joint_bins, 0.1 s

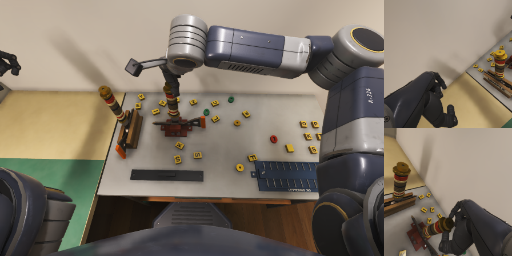R joints 11 94 -83 97 62 -79 63, 467 74 1020, -1 -1 -100, 91 42 -1, 20, tips 17 22 107, 17 71 108, 7 44 68, -10 42 59, -22 41 54. L joints 85 75 -46 83 84 -97 -18, 420 499 1079, -1 -9 -100, -98 18 0, 26, tips 16 -19 107, 16 -75 108, 6 -44 74, -10 -40 66, -21 -39 59. Torso joints 560. Base. Head 1 60. Camera 100 3 1404, 50 1 -87, 2 -100 0

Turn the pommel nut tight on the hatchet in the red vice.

135 124 130 123 147 144 80 54 128 128 128 128 128 128 128 128 128 128 129 129 128 128 129 128 127 128 128 128 128 128 67 128 128 128 128 128 128 128 128 128 128 128 128 128 128 128 129 128 128 128 128 128
